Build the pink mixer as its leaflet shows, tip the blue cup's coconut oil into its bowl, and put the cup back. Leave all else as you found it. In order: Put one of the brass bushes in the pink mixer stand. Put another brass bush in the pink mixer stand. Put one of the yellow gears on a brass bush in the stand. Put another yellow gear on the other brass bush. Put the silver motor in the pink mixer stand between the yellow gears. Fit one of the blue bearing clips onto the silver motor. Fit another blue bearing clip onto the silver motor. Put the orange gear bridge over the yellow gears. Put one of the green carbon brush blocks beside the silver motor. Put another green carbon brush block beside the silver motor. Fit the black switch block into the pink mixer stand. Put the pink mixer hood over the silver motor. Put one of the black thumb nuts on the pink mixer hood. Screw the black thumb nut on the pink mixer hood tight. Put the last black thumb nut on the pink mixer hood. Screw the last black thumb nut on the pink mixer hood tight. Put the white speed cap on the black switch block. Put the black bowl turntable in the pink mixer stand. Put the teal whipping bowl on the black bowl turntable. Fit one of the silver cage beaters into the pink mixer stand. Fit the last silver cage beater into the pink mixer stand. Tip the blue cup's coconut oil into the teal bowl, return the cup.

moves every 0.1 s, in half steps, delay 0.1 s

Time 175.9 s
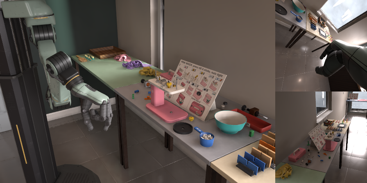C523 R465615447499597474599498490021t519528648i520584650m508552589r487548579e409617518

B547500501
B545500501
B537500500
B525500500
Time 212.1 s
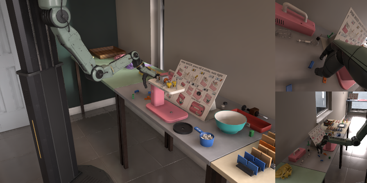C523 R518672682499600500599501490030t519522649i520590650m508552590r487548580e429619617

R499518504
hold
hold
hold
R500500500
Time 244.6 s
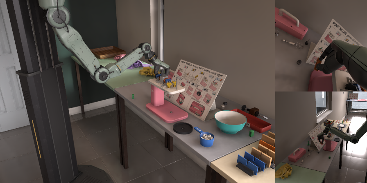C523 R541644654498600495598503522004t520540648i522572650m508554576r487551568e443616607

R567430425503490500500
R556434414503488500500
R539438406503488500500
R525440397501490498500
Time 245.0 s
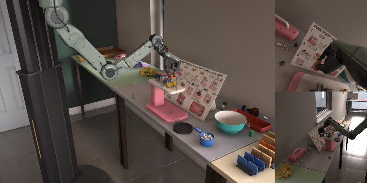C523 R554630636498600497595503531004t520540648i522572650m508554576r487551568e455610600

R509448392501490498500
R495454391503490500500
R481462395503490502500
R472472406503492502500
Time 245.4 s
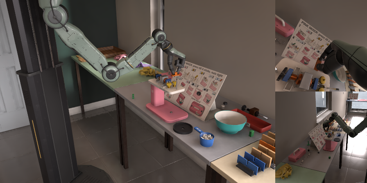C523 R553619612500600499592501538004t520540648i522572650m508554576r487551568e458610588

R470488425503494502500
R472500445503496502500
R481512467500496503500
R488520480
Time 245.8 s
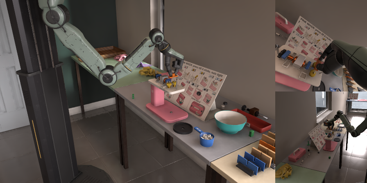C523 R548618599499600501591501542004t520540648i522572650m508554576r487551568e455613581

R495516491
hold
hold
hold
R499502502502500501500
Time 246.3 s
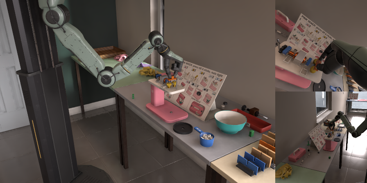C523 R547620598498600500591501542004t520540648i522572650m508554576r487551568e454613581

R497504500503498502500
R498506499
R500506500503498500500
R500506500
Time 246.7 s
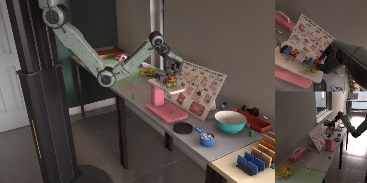C523 R547621598497600502590502543004t520540648i522572650m508554576r487551568e453613580

R498506499500500500500
R498506499
R500506500
R500506500
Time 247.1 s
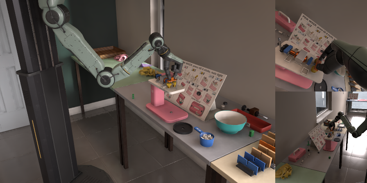C523 R547622598497600502590501544004t520540648i522572650m508554576r487551568e453614580

R500506500
hold
hold
R500500500t503511497
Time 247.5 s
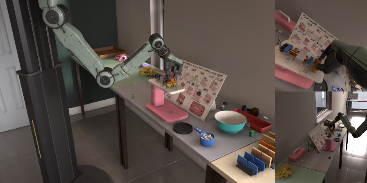C523 R547624598497600502590502544004t520540648i522572650m508554576r487551568e452614580

hold
hold
Rt501505499i501494499
Rt499500500i500500501
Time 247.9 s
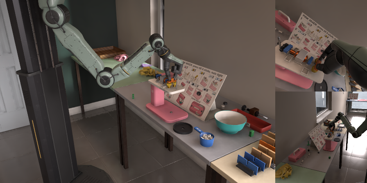C523 R547624598497600502590502543004t520540648i522572650m508554576r487551568e452614580

Rt500499500i500501500
hold
Rt500499500i500500499
Rt500499500i500501500
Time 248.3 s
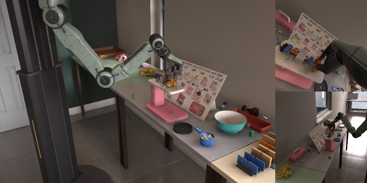C523 R547624598497600502590502544007t520538648i522574650m508554576r487551568e452614580

Rt500496500i499504500
hold
Ri499503500m500500502r500499503
Ri500502500m500497505r500499506
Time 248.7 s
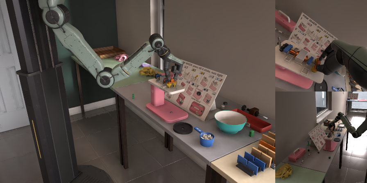C523 R547624598497600502590501543012t520534649i521577650m508554576r487551568e452614580

Rt500499500m500499508r500499506
Ri500501500m500500505r500499507
Rm500500503r500499506
Rm500500503r500499505
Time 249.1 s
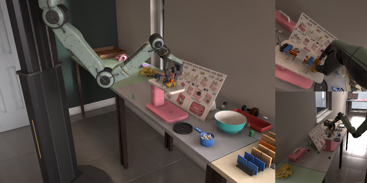C523 R547624598497600502590501543013t520534648i521579650m508552583r487549577e452614580

hold
Rm499500503
Rm499500503
R499490502
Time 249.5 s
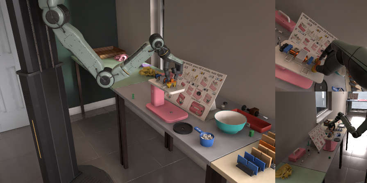C523 R547624598497600502590501543013t520533648i521579650m508552587r487549579e452614580

R499474504500498500500m500501503
R499468514499496502500t500496500i499503500
R499474530498492503500t500495500i499505500
R497486552496486505500i499504500
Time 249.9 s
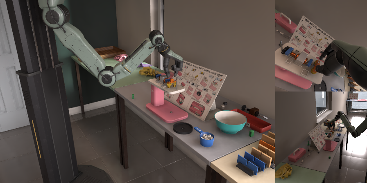C523 R546618602496600501588503547018t519530648i520582650m508553590r487549579e456612582

R494498575497480508500
R491506595497474508500
R485514608495468506500
R479522616495466506500
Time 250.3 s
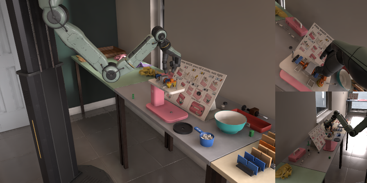C523 R544619621491600496577509563021t519529648i520583650m508553590r487549579e459609590

R473526617495466506500
R464532609496464505500
R457540599499464502500
R447548583502466501500
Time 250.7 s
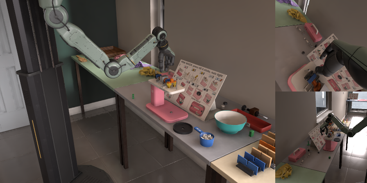C523 R536626646490599489557515581021t519529648i520583650m508553590r487549579e458607601

R432556569506466499500
R419562553507466498500
R411566541508466496500
R405568532510466497500
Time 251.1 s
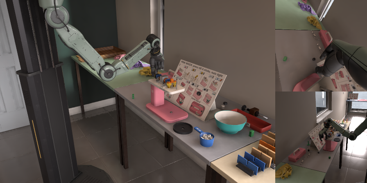C523 R519640659494599491534511593021t519529648i520583650m508553590r487549579e446615603

R402572527510466497500
R404572521510468497500
R410572520510472497500
R422570517508476496500
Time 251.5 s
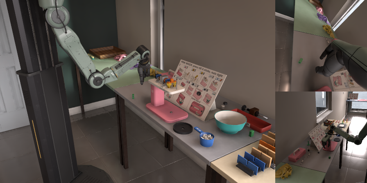C523 R498656664498600496510504599021t519529648i520583650m508553590r487549579e429624598

R437566511507482498500
R459556506506490499500
R476544504503496500500
R489528501
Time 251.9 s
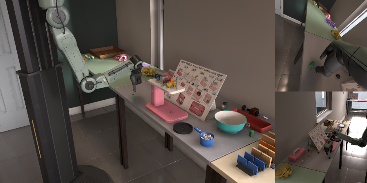C523 R488668666500600500501500600021t519529648i520583650m508553590r487549579e420627595

hold
hold
hold
hold
R493516499
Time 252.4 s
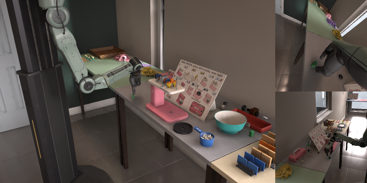C523 R488670666500600500501500600021t519529648i520583650m508553590r487549579e419628594

R487532500
R490534500
R497528500
R497518500
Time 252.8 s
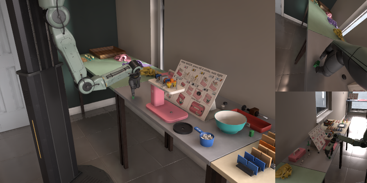C523 R486676666500600500501500600021t519529648i520583650m508553590r487549579e417628593

hold
hold
Rt500502500i500497500
Rt500505500i500494500
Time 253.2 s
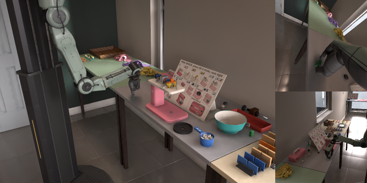C523 R486677666500600500501500600020t519529648i520583650m508553590r487549579e417628593

Rt500505500
Rt500504500i501494500
Rt500504500i501494500
Ri501494500
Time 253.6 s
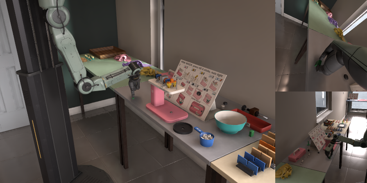C523 R486677666500600500501500600011t520534649i521576651m508553590r487549579e417628593

Rt500499500i500498499
Rt501505499i501493498m500500499r500500499
Rt501512497i502488496m500499496r500500496
Rt501518495i502485495
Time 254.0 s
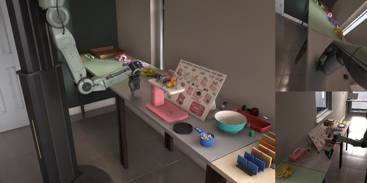C523 R486677666500600500501500600010t520534649i521573650m508553589r487549578e417628593

Rm500500496r500500496
Ri502485495m500500496r500500497
Rt502516496m500500496r500500497
Rm500500496r500501497
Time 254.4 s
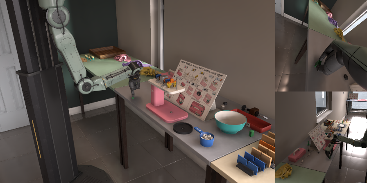C523 R486677666500600500501500600008t519536648i521572650m508552583r487549573e417628593

Rm500500496r500501497
R500500500
R500488500m500500496r500501497
R502474501
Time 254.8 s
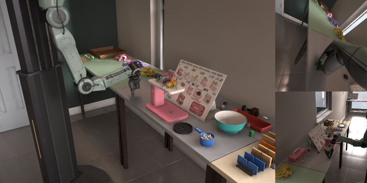C523 R486676666500600500501500600007t519536648i521572650m508553579r487550570e417628593

R503460500
R504450498500502500500m500501498r500501498
R517442495499508502500
R530438491496512502500
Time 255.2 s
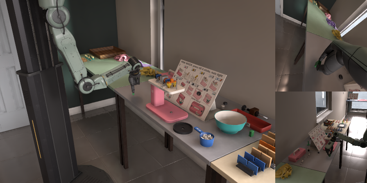C523 R488666666500600500504500600008t519536648i521572650m508554576r487551567e419628594

R552432486493520502500
R570428479489526504500
R580424474489532504500
R584424472488534503500
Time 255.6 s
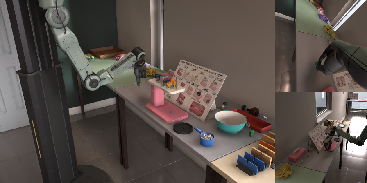C523 R502650661497600494523507597008t519536648i521572650m508554576r487552567e431624599

R585424470488536503500
R586424469488536503500
R590428464489536501500
R591434460487536500500t503516495
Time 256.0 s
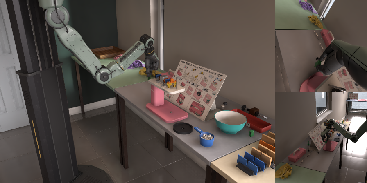C523 R521633654492599486549516586008t519536648i521572650m508554576r487552567e447614603

R588444450489536501500
R582452445492536501500
R567464441493534499500
R549474442497532498500
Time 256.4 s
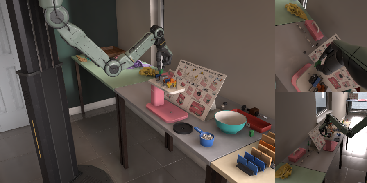C523 R539622642486597483570522568008t520537648i521572650m508554576r487552567e460605603

R526482444500530497500
R505490448502528497500
R491504457505526497500
R483512463505522497500
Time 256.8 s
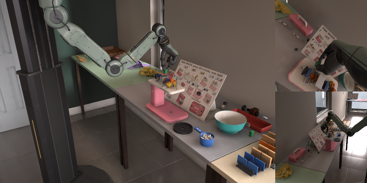C523 R542620631484598489584519551008t520537648i521572650m508554576r487552567e460607599

R483522476504514498500
R490526487501508498500
R495518496
hold
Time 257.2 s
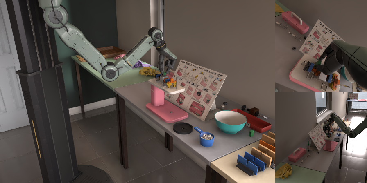C523 R539625627485598492588517545008t520537648i521572650m508554576r487552567e455611596

hold
hold
hold
R498500499501498498500
R498502499
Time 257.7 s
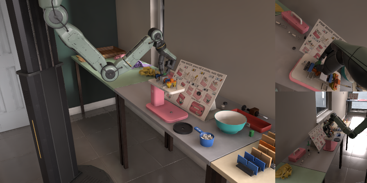C523 R539625627485599492587517546008t520537648i521572650m508554576r487552567e454611596

R498504499503496500500
R497506498504496498500
R498508499
R500508500
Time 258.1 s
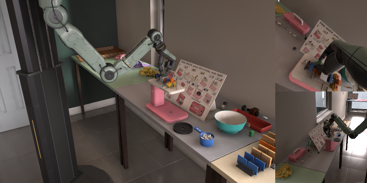C523 R539626627486599494587515548008t520537648i521572650m508554576r487552567e453612595

R500506500
R500504500
R502502501
R502502501
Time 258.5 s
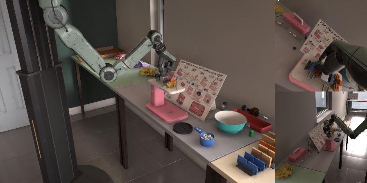C523 R539627627486599494587515548008t520537648i521572650m508554576r487552567e453613595

R500502500
R500502500
hold
hold
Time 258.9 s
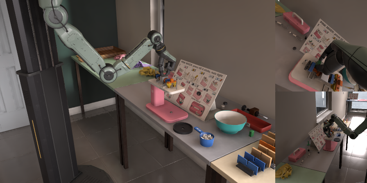C523 R539628627486599494587515548008t520537648i521572650m508554576r487552567e453613595

R500500500t502512497i502489497
Rt501504499i501496499
Rt500499500i500500499
Ri500500499
Rt500499500i500501500
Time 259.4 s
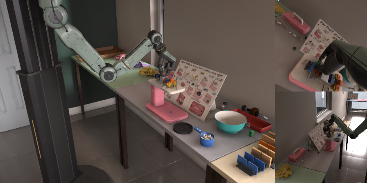C523 R539628627486599494587515548010t520535648i521574650m508554576r487552567e453613595

Rt500499500
Rt500497500i499502500
Ri499502500
Rt500496500
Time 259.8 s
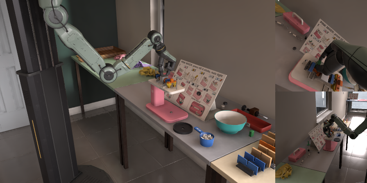C523 R539628627486599494587515548012t520534648i521576650m508554576r487552567e453613595

hold
hold
Rt500501500i500501500m500500502r500499503
Ri500502500m500497505r500498506
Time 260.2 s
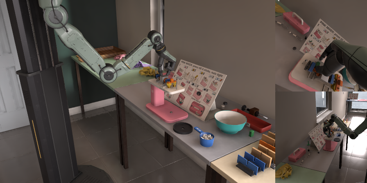C523 R539628627486599494587515548016t520531648i521577650m508554576r487552567e453613595

Rt500502500
Rm500498504r500499504
Rt500502500m500500502
R497498498m500501502
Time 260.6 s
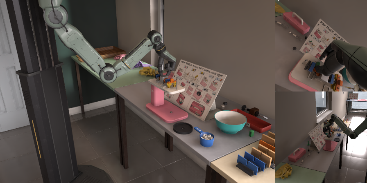C523 R539628627486599494587515548014t520532648i521579650m508551581r487549574e453613595

R492496497
R492490497m500501504r500499502
R495484496t499500500m500502504r500499504
R498480499m500502504r500499504
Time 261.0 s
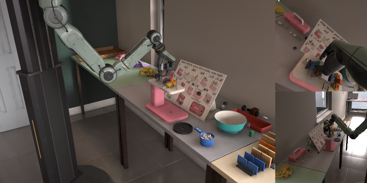C523 R538626627486599494587515548013t520533648i521579650m508552584r487549575e453613595

R500480500m500500503r500500503
R500488500t500499500m500500503r500500502
R500496500
Rm499500502r500500501
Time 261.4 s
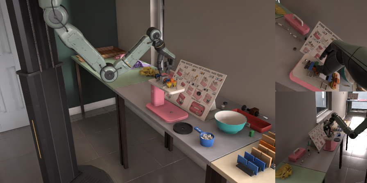C523 R538623627486599494587515548014t519533648i521579650m508553588r487548579e454612595

Ri500501500
R500498500m500500501
R502484501
R503468500500500497500
R506466502503500492500
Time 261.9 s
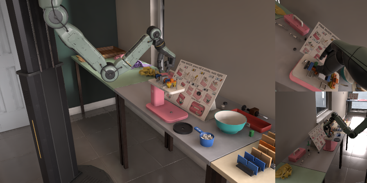C523 R538619627487599493587514548015t519532648i521580650m508552590r487548580e455611595

R510470503506500489500
R509472502503500492500
R506472502
R506472502499500502500
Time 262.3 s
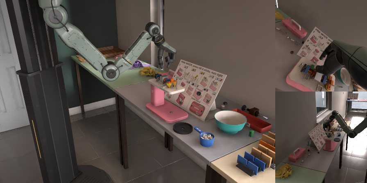C523 R540613627493600496587508548015t519532648i521580650m508552590r487548580e457609596

R504472501498500503500
R502482501
hold
hold
